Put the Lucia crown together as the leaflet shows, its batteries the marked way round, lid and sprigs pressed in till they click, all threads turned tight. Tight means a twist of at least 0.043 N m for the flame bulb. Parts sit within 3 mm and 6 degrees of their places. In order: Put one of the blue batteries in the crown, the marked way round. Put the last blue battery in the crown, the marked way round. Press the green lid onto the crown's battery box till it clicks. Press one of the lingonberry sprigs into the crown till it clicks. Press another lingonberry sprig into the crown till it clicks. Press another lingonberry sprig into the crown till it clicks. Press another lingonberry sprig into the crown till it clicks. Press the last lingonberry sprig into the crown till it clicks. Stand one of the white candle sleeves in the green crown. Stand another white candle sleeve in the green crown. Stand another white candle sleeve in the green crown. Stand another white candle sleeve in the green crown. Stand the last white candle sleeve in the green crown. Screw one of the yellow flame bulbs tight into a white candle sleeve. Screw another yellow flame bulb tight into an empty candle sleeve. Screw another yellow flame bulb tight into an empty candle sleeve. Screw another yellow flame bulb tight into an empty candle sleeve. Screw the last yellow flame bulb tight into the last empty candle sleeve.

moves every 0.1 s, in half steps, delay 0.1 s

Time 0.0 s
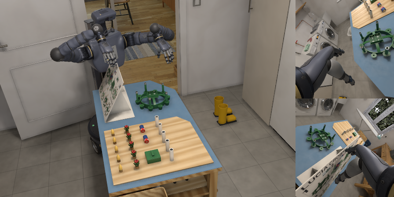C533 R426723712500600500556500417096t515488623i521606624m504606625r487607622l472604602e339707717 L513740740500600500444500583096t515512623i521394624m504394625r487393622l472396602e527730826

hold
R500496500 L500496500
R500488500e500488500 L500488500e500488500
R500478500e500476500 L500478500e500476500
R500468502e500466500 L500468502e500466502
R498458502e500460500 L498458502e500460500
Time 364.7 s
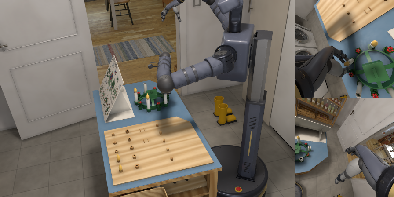C533 R530673750500600500407500536096t515488623i521606624m504606625r487607622l472604602e604657796 L512763674485590540469457585023t515472624i524434626m505434624r490458557l478459551e512709600

Li499498500r500501507l501502506
Ll501501503
L500500500502496500500i500501500m500499500l500500502
L502500502502472500500r500500502l500500502
L504500501500444500500r500500502
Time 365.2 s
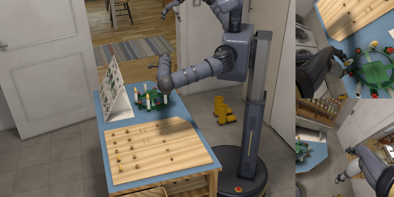C533 R530673750500600500407500536096t515488623i521606624m504606625r487607622l472604602e604657796 L512763674482590540462456581026t515474624i524432626m506433625r490459564l478460556e512709600

L505500503500418500500r500500502
L503500505500400500500r500500502l500500502
L504500507500392500500e501508504
L504498507500390500500
L501498506500390500500l501500501
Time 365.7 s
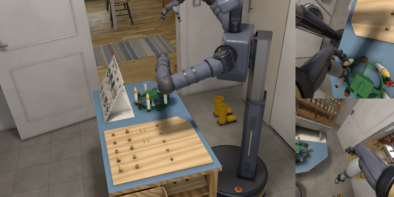C533 R530674750500600500407500536096t515488623i521606624m504606625r487607622l472604602e604657796 L512763674459590514415457529026t515474624i524433626m506432625r490460566l478461559e513712601

L499500506500390500500
L497500507500392500500
L497500507500392500500
L497500505500390500500e505502487
L495500503500390502500
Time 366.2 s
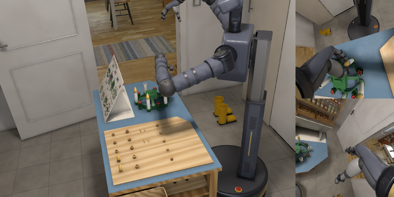C533 R530673750500600500407500536096t515488623i521606624m504606625r487607622l472604602e604657796 L512763674471590468438457435026t515474624i524433626m506432625r490460566l479461560e514715598

L493500504500390502500
L495500503500390500500
L494500501500390500500
L494500499500392500500
L493498497500392502500
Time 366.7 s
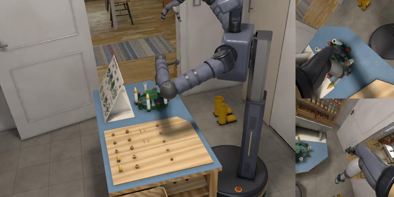C533 R530674750500600500407500536096t515488623i521606624m504606625r487607622l472604602e604657796 L511763674512590458524456413026t515474624i524433626m506432625r490460566l479461560e516717594

L493500497500394502500e504502491
L495500497500416500500
L498500498500446500500
L500500500500474500500
hold
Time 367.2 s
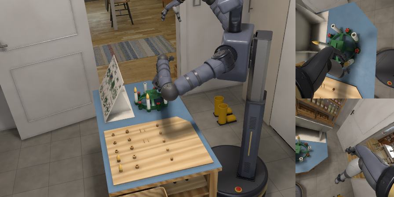C533 R530673750500600500407500536096t515488623i521606624m504606625r487607622l472604602e604657796 L511763674535590474571457445026t515474624i524433626m506432625r490460566l479461560e517717593

hold
L500500500500500500500t500496500i500505500m500504500
Lt500495500i500506500m500505500
Lt500495500i500506500m500505500
Lt500496500i500506500m500505500
Lt500496500i500506500m500505500
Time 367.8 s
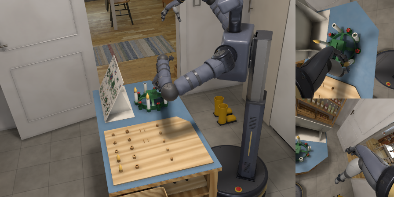C533 R530674750500600500407500536096t515488623i521606624m504606625r487607622l472604602e604657796 L511763674535590474572457446016t515469624i524439626m506437625r490460566l479461560e517717593

Lt500501500i500502500m500505500
Lt500496499i499503499m500502499r500500499l500500499
Lt501490497i499504498m500503498r500500497l500500498
L502500500500504500500t501485496i499506498m500504497l500500497
L502500502500522500500i499506498m500505497r500500497
L503500503500546500500i499507498m500507497r500500497l501500498
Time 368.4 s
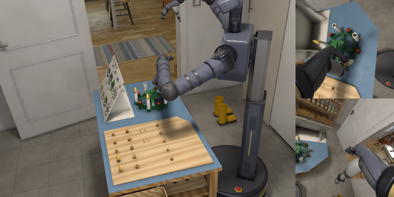C533 R530674750500600500407500536096t515488623i521606624m504606625r487607622l472604602e604657796 L511763674535590474572457445013t515468624i524441626m506439626r490460564l479461558e517717593

L505500505500576500500r500500497l501499498
L507500505500598500500r500500497l501499498
L509500502500608500500
L508500500500610500500r500500497l500500498
L508500500500610500500
